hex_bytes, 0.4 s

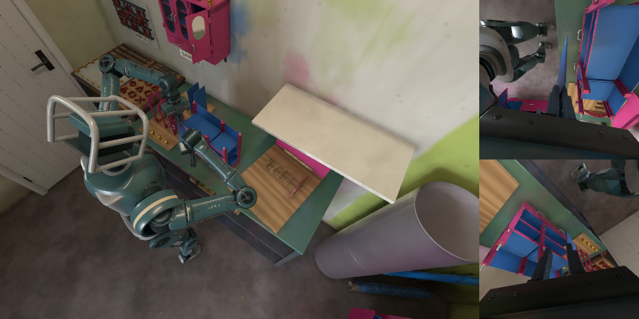R -185 872 563, -13 93 35, -94 -1 -33, 28. L -254 841 692, 10 96 -27, 80 8 59, 3. Base. Camera 1234, 3 86 51, 100 -3 0

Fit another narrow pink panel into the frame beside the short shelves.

7D28068D2805808806BF25C8855BF983E709AEFFFF800800800
